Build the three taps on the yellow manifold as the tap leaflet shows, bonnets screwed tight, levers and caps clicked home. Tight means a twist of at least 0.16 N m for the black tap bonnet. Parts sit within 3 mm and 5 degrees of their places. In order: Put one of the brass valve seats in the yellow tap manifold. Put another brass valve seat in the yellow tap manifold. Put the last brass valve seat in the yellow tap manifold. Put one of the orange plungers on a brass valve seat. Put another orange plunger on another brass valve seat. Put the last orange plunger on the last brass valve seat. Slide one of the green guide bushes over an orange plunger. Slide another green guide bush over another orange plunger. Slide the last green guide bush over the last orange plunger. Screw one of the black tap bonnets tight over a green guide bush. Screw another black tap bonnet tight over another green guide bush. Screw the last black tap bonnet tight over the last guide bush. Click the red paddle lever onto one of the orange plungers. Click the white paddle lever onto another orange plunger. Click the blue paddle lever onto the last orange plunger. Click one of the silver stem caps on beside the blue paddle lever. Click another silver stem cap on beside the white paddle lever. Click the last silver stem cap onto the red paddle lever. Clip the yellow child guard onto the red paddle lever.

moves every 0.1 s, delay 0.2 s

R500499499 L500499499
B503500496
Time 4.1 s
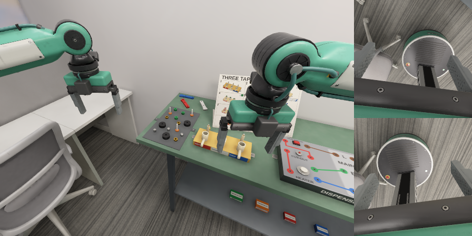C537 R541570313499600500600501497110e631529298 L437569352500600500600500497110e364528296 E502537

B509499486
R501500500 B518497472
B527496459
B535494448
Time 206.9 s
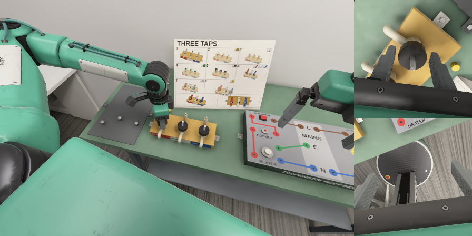C552 R571566293499600500591501458110e647524244 L484621342500600500478500598051e393546349 E525552

L500499498500449500500
L499500499500444500500e501501500
L500499499500443500500
L500499499500443500500
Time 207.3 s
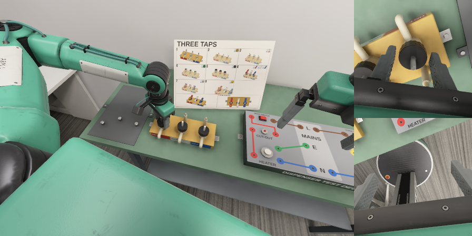C552 R571566293499600500591501458110e647525244 L484621342500600500421500561051e393546349 E525552

L500499499500443500500e501501500
L500499499501443500500
L500499499501443501500
L500499499500443500500e502500501
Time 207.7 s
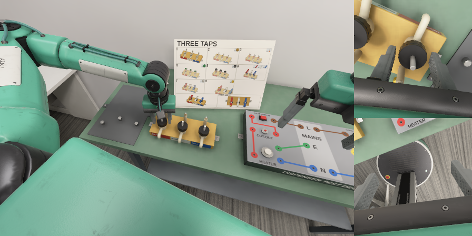C552 R571566293499600500591501458110e647524243 L484620342500600500402500481051e393546349 E525552

L500499499500443500500
L499500499500443500500
L500500499500443500500e500502500
L500499499500443500500
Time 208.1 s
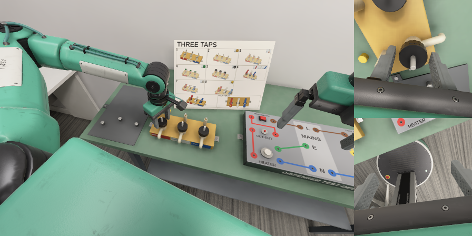C552 R571567293499600500591501458110e647525244 L484621342500600500450500414051e393548349 E525552

L500499499500443501500
L500499499500443501500e503500502
L500499499500443500500
L500499499500443500500
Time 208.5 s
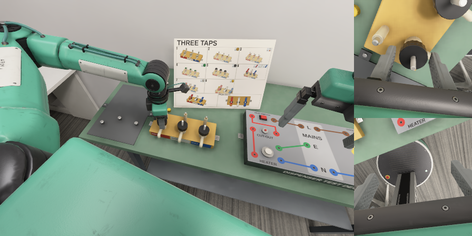C552 R571565293499600500591501458110e647524244 L484620342500600500531500405051e393547349 E525552

L499500499500445500500e501500500
L500499499501454500500
L500499499501467500485
L500499499500493500500
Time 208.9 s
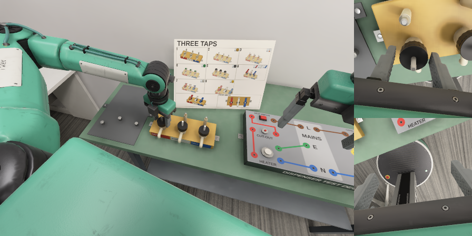C552 R571566293499600500591501458110e647524243 L484621342500600500589500455051e393548349 E525552

L499499499500519500500
L499499499500538500500
L500499499500549500492e501498501
L500499499500554500500
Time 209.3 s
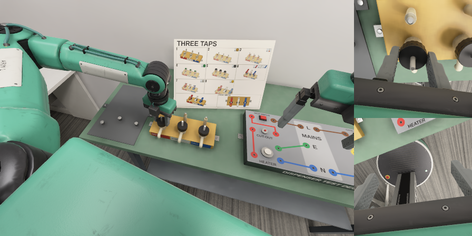C552 R571566293499600500591501458110e647524243 L484621342500600500580500440041e393548349 E525552

L499499499500555500500
L499499499500554500500e500498500
L499499499500554500500
L499499499499554500500
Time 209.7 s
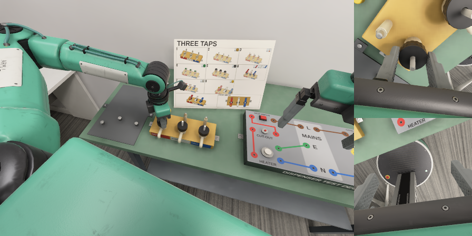C552 R571566293499600500591501458110e647524243 L484620342500600500512500401041e393547349 E525552

L499499499499555500500e503497501
L499499499499555500500
L499499500499555500500
L499499500500554500500e500498500
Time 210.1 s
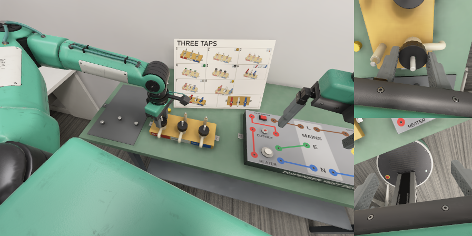C552 R571566293499600500591501458110e647524244 L484621342500600500436500423041e393547349 E525552

L499499500500554500500
L499499500500554500500
L499499500500555500500e503498501
L499499500500555500500
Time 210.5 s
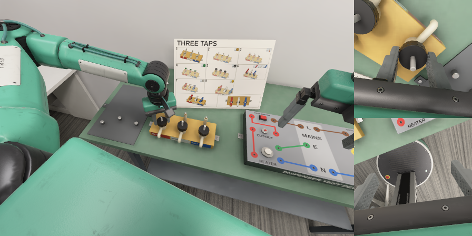C552 R571566293499600500591501458110e647524244 L484621342500600500400500492041e393546349 E525552

L499499500500553500500
L499499500500545500500
L499499500500533500500e501497500
L499499499500519500500
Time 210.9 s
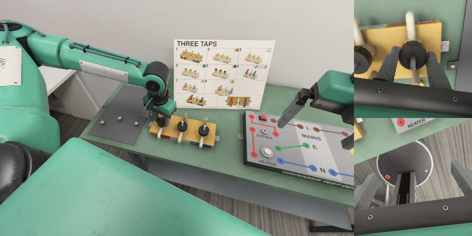C552 R571566293499600500591501458110e647525244 L484621342500600500422500562041e393547349 E525552

L499499498501508500504
hold
hold
L499499499
